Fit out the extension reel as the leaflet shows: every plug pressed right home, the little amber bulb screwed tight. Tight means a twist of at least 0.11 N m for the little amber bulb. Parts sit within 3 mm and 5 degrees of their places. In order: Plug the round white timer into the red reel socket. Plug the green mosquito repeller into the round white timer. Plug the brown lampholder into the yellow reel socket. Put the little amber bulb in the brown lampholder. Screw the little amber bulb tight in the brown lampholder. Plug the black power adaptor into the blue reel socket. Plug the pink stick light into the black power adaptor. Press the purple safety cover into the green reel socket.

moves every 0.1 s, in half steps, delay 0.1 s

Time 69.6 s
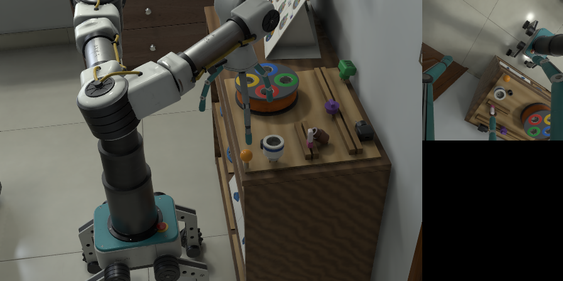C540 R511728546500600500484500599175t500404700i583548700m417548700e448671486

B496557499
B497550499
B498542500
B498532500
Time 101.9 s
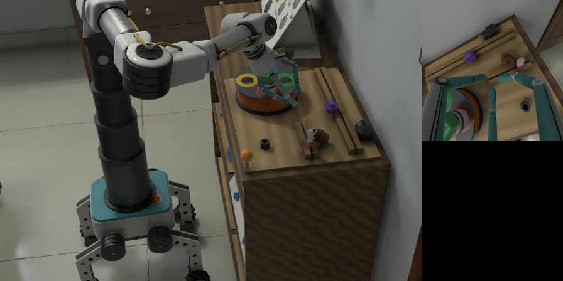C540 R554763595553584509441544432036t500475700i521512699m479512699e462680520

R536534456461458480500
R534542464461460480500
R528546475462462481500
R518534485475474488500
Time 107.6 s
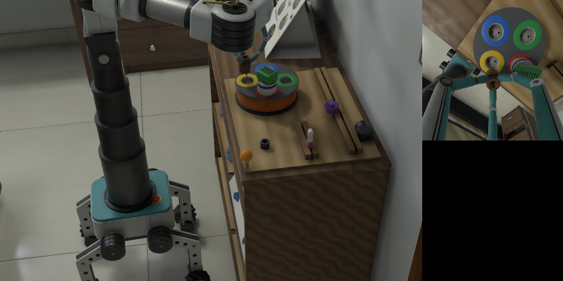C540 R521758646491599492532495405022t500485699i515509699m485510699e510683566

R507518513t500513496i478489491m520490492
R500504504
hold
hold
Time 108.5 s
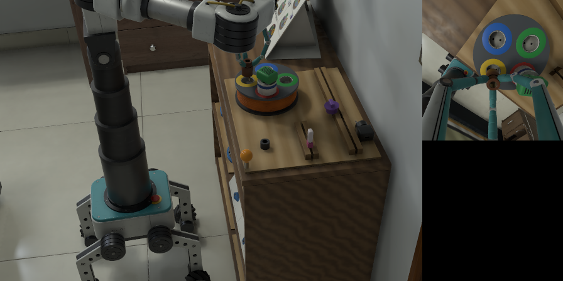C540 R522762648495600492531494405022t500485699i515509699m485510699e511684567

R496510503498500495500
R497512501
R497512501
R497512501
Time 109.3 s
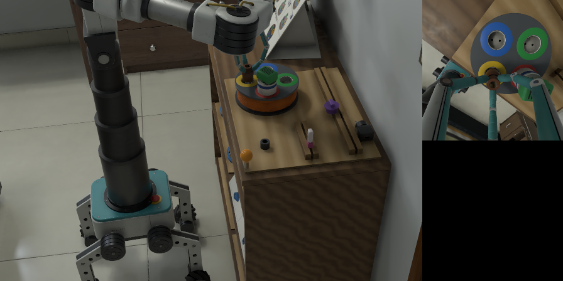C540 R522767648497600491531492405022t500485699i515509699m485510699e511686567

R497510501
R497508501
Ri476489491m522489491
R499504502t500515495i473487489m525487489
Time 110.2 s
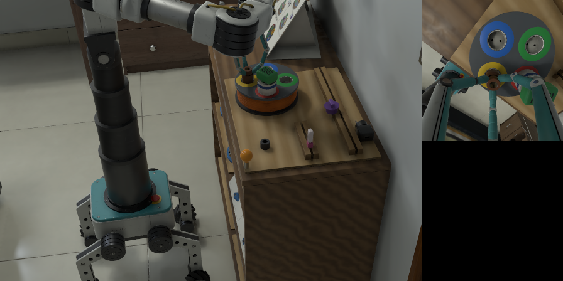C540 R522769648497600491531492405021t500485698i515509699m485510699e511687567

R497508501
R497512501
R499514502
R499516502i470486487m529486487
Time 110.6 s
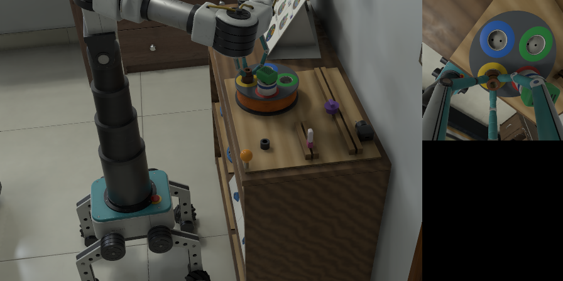C540 R522770648498600491531493405021t500485698i515509699m485510699e511688567

R499518502
R500520500
R498522499
R498522499
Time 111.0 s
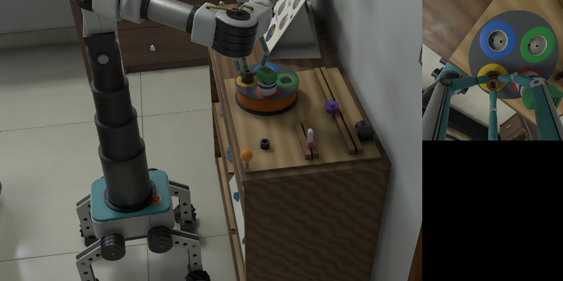C540 R522772648498600491531493405021t500486698i515510699m485510698e511688568

R498524499
R499498502t500520493i472483488m526483489
hold
hold
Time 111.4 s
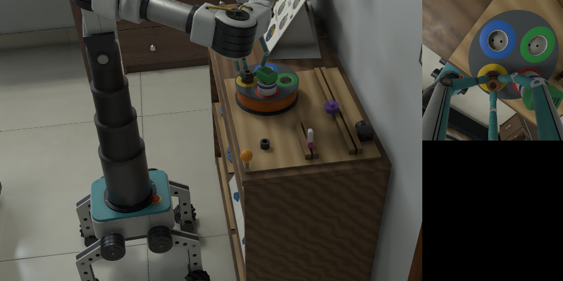C540 R522771648498600491531492405021t500486698i515509699m484510698e511688568

hold
hold
hold
R499498502
hold
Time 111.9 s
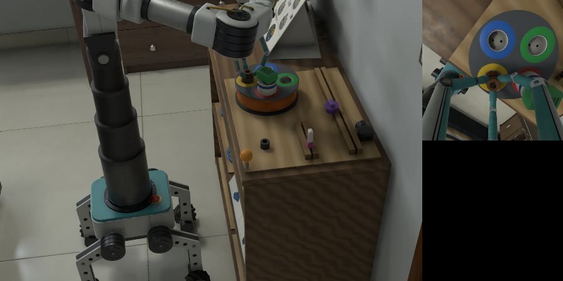C540 R522771648497600491531493405021t500486698i515509699m484510698e511688568

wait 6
Rm527485489
Rt500512496i483490493m517491494
Rt500502499i497498499m503498499
Rt500499500i501500500m499500500
Rt500499500i501500500m499500500
Rt500498500i501501500m499501500
Rt500498500i502501500m498501500
R496498503t500492500i506503500m494503500
Rt500492501
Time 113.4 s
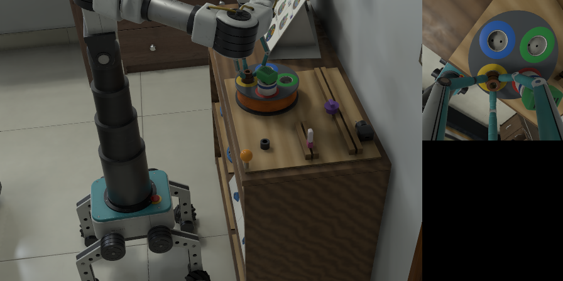C540 R523771648498600491531493405031t500480698i519512699m480513699e511688568

Rm497501500
Rt500497501
R497498501
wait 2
R495472497500496500500t500495500i505502500m496502500
R490446490500492500500
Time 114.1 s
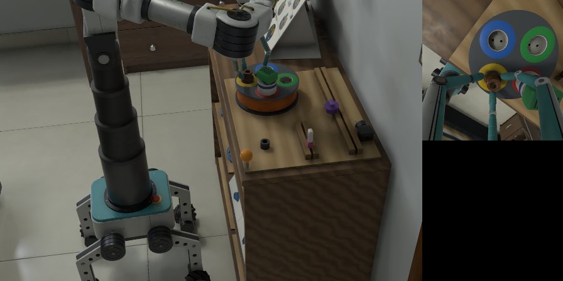C540 R522771648497600491531493405041t500473699i523514699m476514699e511688567

R477428464503482499500t500496500i504502500
R461428434504472500500
R455440406503466502500
R456454390503464502500
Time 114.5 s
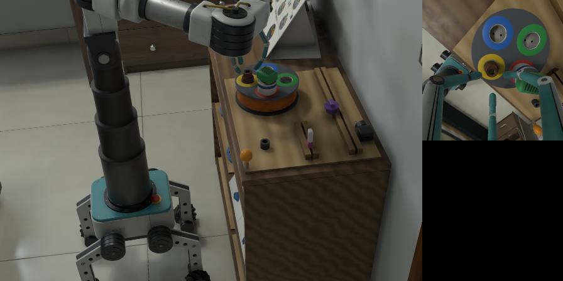C540 R519760641499600493542494409051t500468699i528516699m473516699e505682556

R461468382503464502500
R468478378503464502500
R471486376503464502500
R477492374502464501500
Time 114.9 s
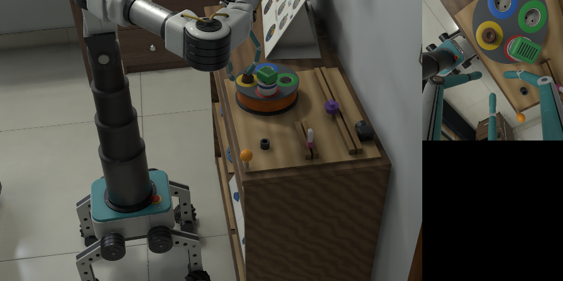C540 R512755617500600496563497422051t500468699i528516699m473516699e487679535

R484500374502462501500
R490506375502462501500
R495514375502462501500
R502520375502464501500
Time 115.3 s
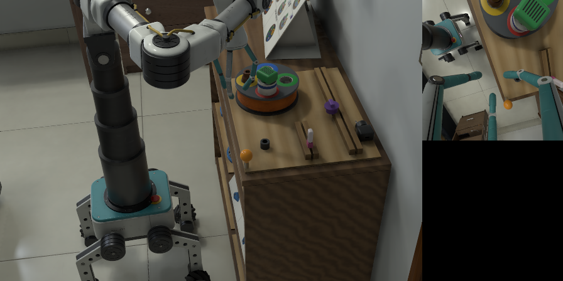C540 R510755598500600497577499436051t500468699i528516699m473516699e465677521

R508528376503464499500
R514536382503466499500
R520546392503474499500
R524554405501484498500
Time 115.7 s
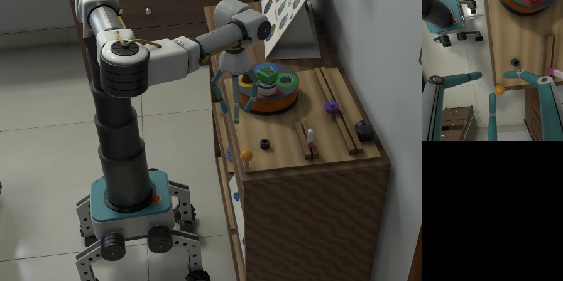C540 R512761576500600500589500454051t500468699i528516699m473516699e448675515

R524558429
R520556452498496499500
R512538475
R505518491
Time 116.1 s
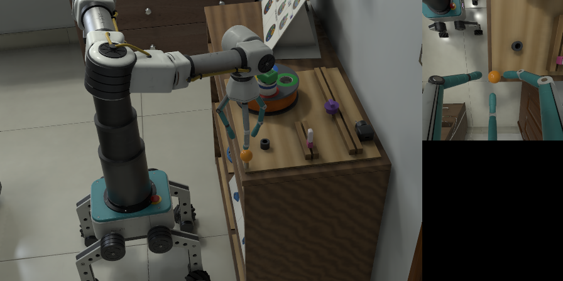C540 R516771564500600500591500458051t500468699i528516699m473516699e446675515

hold
hold
hold
R498514503
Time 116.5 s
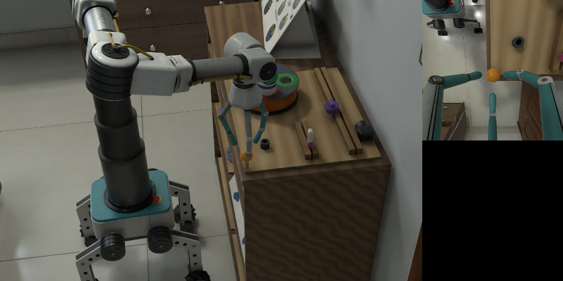C540 R517773563500600500591500459051t500468699i528516699m473516699e446675515

R500528504
R499536506
R500532504
R498530503
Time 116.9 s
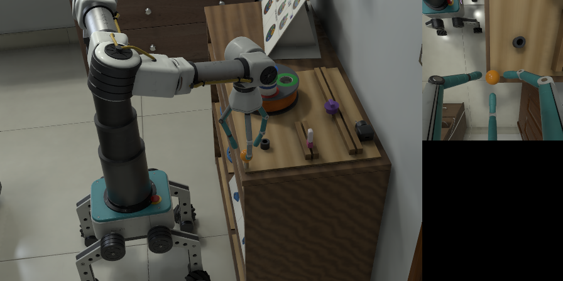C540 R517777564500600500591500459051t500468699i528516699m473516699e448676515

R496526503
R496516503
hold
R499500502
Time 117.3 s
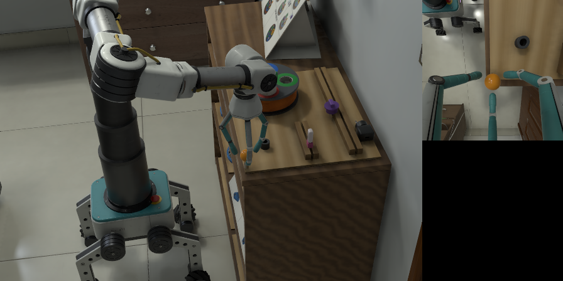C540 R517782564500600500591500458051t500468699i528516699m473516699e449677515

Rt500503500i498499500m502499500
Rt500505500i496498500m503498500
Rt500505500
Rt500505500i496498500m503498500
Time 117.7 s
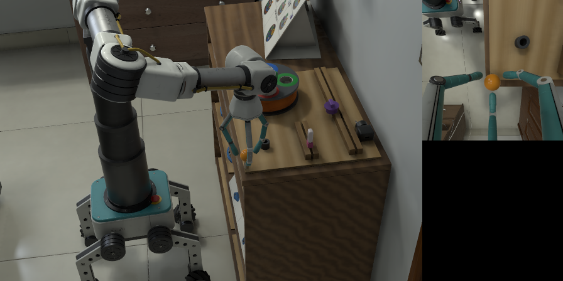C540 R517782564500600500591500458045t500472699i525514699m475515699e449677515

Rt500505500i496498500m503498500
Rt500505500i496498500m503498501
Rt500505500i496498500m503498501
Rt500505500i496497500m504498500
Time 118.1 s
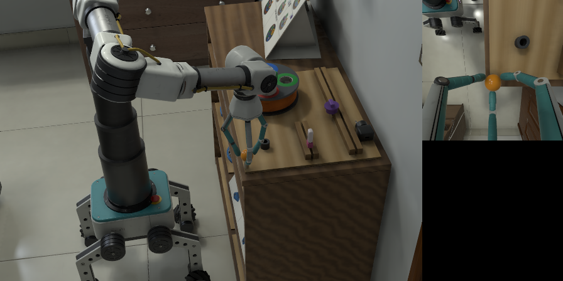C540 R517782564500600500591500459034t500478699i520512699m478512700e449677515

Rt500501500i500499500m501500500
Rt500504498i495497498m506497498
Rt500507498i491495497m510494497
Rt500507498
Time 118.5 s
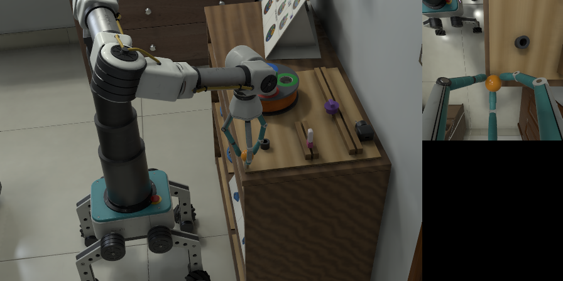C540 R517782564500600500591500459032t500480699i520511699m479512700e449677515

hold
Ri491495497
hold
hold
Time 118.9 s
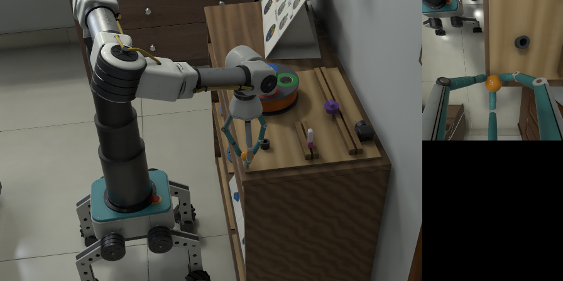C540 R517782564500600500591500459031t500481699i519511699m480512700e449677515

R498476503t500510497i486492496m514491495
R497456510t500515495i480489493m521488493
R499438538499498497500i479489492m521487492
R499434571t500515495
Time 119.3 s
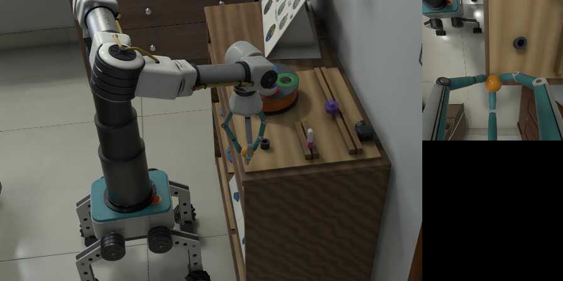C540 R517776565500600500591499459030t500482699i518511699m480512699e449676515

R503436605497496496500
R505442622i480488493m522488492e576506524
R506448632497496498500e591504533
R504452635497496498500
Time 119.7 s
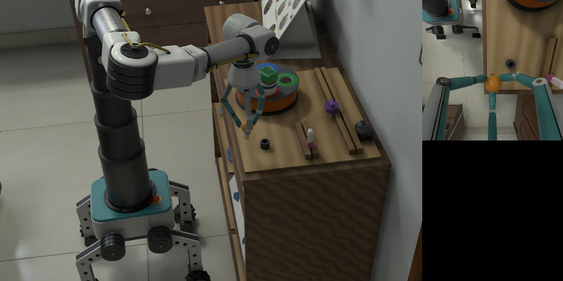C540 R518766584502600498592497460029t500482699i518511699m480512699e461677519

R503456637
R503458637499496497500
R503460637499496497500
R503462637499494497500e605498578
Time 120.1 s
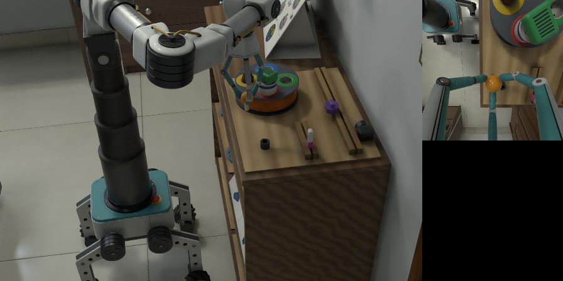C540 R519759608504600497593495463029t500482699i518511699m480512699e480679530

R503464637499496497500
R505468638497496496500
R504472635497496496500
R503480630497496496500
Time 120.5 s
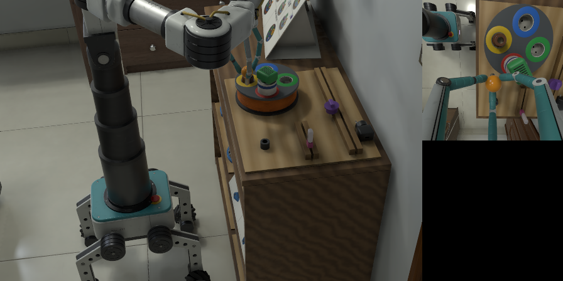C540 R521753634506600495594493466029t500482699i518511699m480512699e500678548

R501498608499496497500
R499514582
R499516547501498498500
R499508522
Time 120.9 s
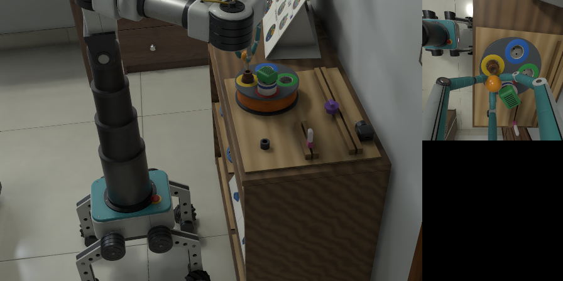C540 R521755647507600495594492467029t500482699i518511699m480512699e509680563

Ri479489492
hold
hold
R499500502498500499500
R499504502
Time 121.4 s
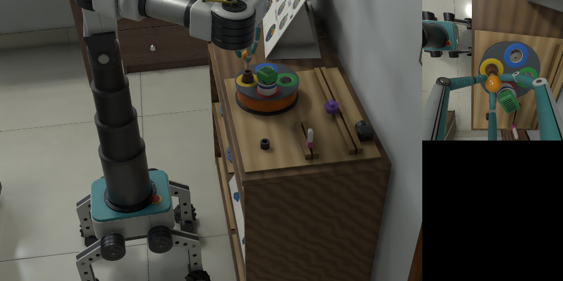C540 R522755648507600495594492467029t500482698i518511699m480512699e510680563

R501508503496500500500
R500510504
R498510503
R498510503
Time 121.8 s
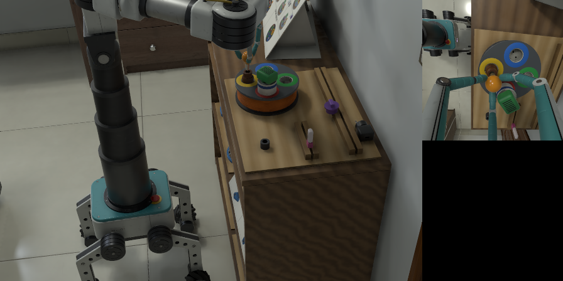C540 R522757648507600494594491468029t500482698i518511699m480512699e510681565

R497508501
R499508502
R499510502
R499510502e497500496
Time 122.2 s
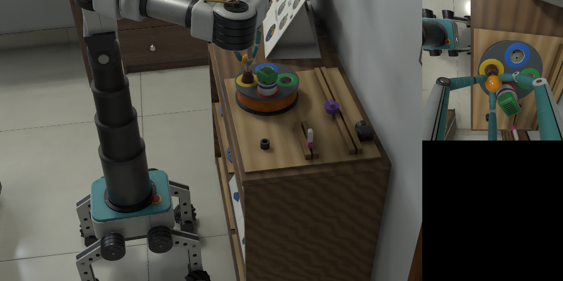C540 R522759648507600493594491467029t500482698i518511699m480512699e510682565

R497508501
hold
hold
R499498502
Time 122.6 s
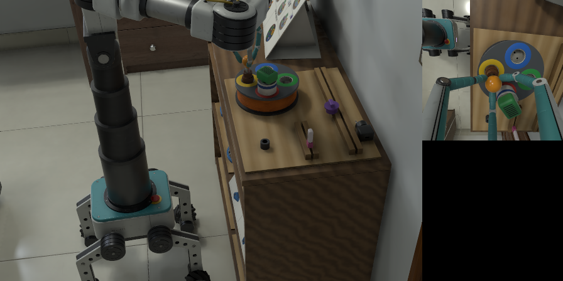C540 R522760648507600493594491467029t500482698i518511699m480512699e510681565

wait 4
Rt500514496m523489492
R498498503500522500500
R500498504500566500500
R504498505500608500500
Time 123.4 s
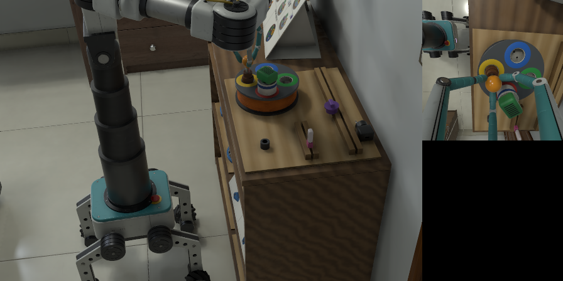C540 R522760648506600493589491455029t500482698i518511699m480512699e510682565

R504498505500632500500
R505500503498640499500
R506500501498644499500
R505498498498644499500
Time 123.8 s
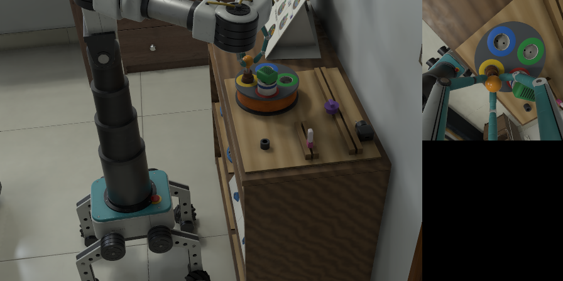C540 R523760648499600490528491405029t500482699i519511699m480512699e511685568

R505498496500644500500i478490492m522487491e489514482
R503498495500642500500
R503498495500642500500
R501498494498642499500
